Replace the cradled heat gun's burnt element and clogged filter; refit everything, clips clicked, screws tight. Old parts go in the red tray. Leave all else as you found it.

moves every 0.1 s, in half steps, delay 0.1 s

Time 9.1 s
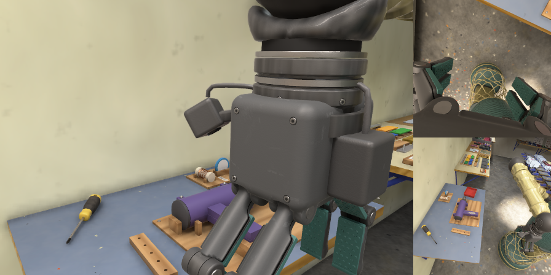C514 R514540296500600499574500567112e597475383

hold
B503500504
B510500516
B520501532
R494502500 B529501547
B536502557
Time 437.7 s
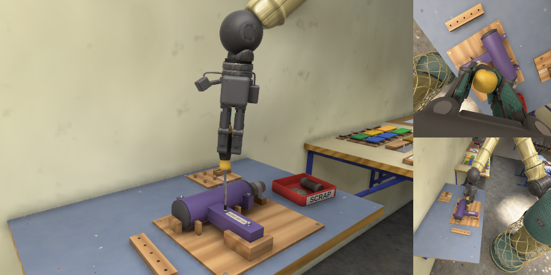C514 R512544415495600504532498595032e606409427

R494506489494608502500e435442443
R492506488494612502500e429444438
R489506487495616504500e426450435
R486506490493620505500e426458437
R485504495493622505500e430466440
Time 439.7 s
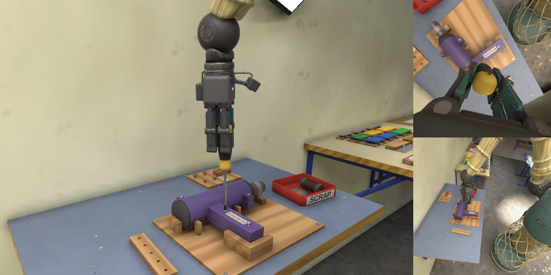C514 R507544417504600499476500403031e557384378

R501492491500424500500e531496521
R501500491502402499500e542502540
R502500493500392500500e552506551
R506498492500388500500e558508556
R507498489500386500500e562514561
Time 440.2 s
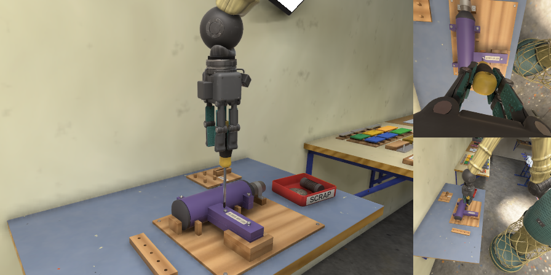C514 R508543415503600502560500420031e568385388

R507498491502386499500e566518566
R509500497502384499500e572526570
R510500499500384500500e575534573
R510500499500386500500e579542578
R511498500502386499500e580548580
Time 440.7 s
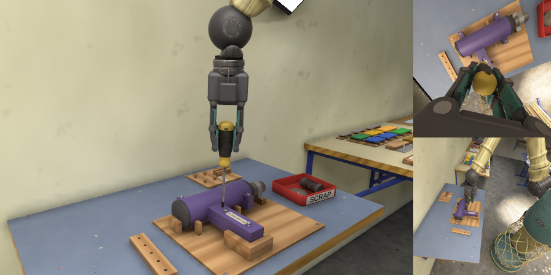C514 R510543414499600503599501515031e588392407

R510500503502386499500e577558579
R508500506502386499500e576564575
R506500506502388499500e572568570
R505500507502390499500e563570564
R503500508502394499500e554568557
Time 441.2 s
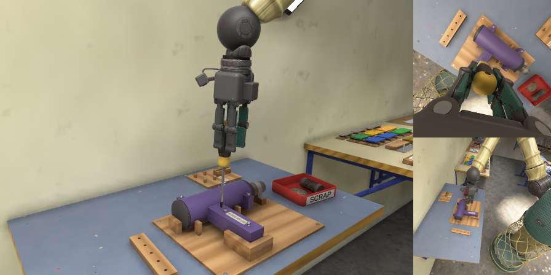C514 R513543415496600501536500593031e608409427

R500498506502396499500e547566549
R498498507500396500500
R496500508500394500500e533562539
R496500506502394499500e524560536
R496500506502394499500
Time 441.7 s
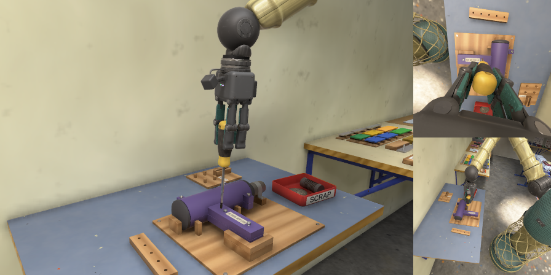C514 R512543418497600498442500582031e618426439

R493500505502396499500e511548526
R491498503501396502500e506546523
R492498501500400500500e508554527
R493498498502408499500e502546523
R493502498502412499500
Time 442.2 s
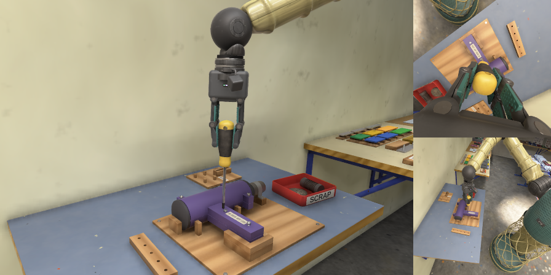C514 R510543419500600496400500502031e619439445

R490498497501406502500e493520509
R492498494501398502500e493520509
R493498492500394500500e488518508
R493498492502392499500e487514507
R493500492502404499500e489512506
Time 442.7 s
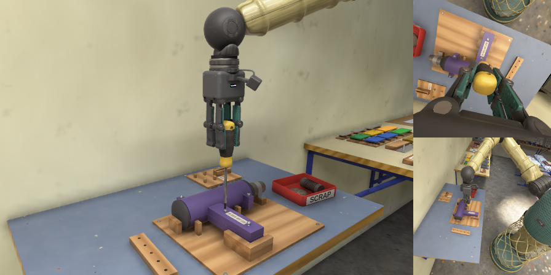C514 R508543418502600497439499421031e616444447

R497498492500422500500e493510505
R500502494500450500500e497506503
R499506498
R500508500500496500500
R499510498
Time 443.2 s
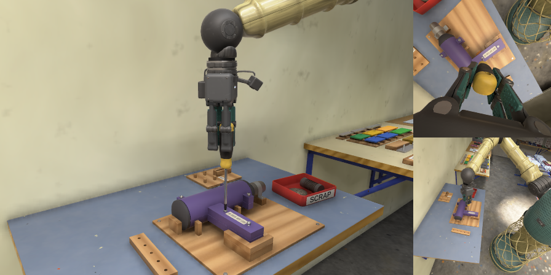C514 R508544417503600499474499403031e615445448

R501508497
hold
hold
hold
R501506502498546501500
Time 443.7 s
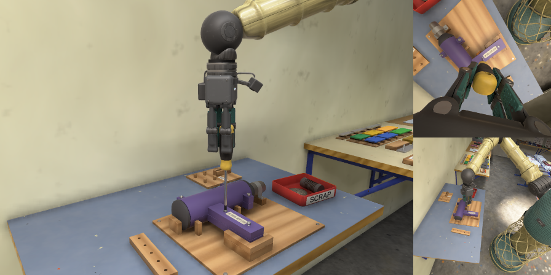C514 R508544417503600499474500403031e615445448

R501506504498590501500e505494496
R503508503498608501500
R505508502496608501500e514496497
R506508500495608504500e521500499
R508508497495606504500e523498498
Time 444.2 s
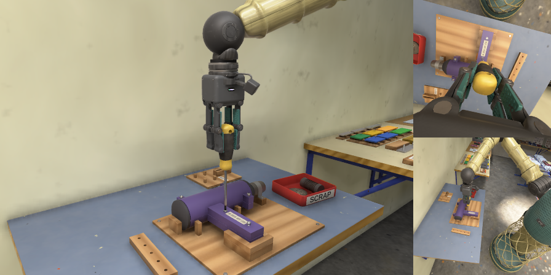C514 R509544419502600498408501461031e616441446

R507508495496606506500e522496496
R504508494494608506500e520494495
R502508495494608506500e517490494
R502508495494606506500e514486491
R502508493496604508500e511482490
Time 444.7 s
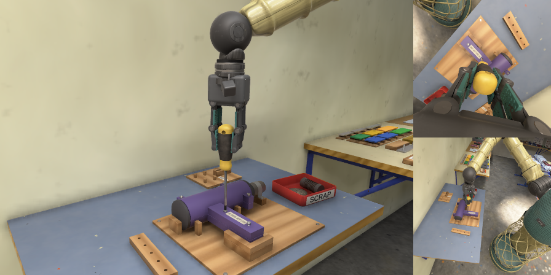C514 R511544418500600498416501554032e617434443

R501508491496602508500e506476487
R499508492496602508500e498468484
R499508492496602506500e491464480
R497508492498604505500e483460476
R499506490498604505500e477456472
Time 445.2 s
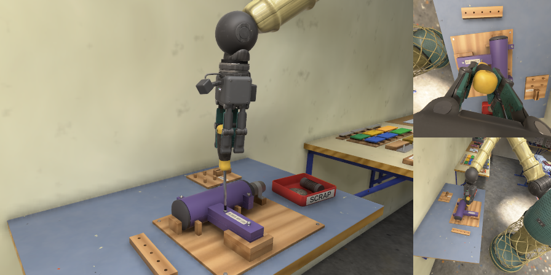C514 R512545416497600501493499600032e613423437

R497506491497604503500e470452468
R495506491497606503500e459448464
R495506491495596504500e463456467
R495506493495570504500e472472476
R501500502499468498500e519522517
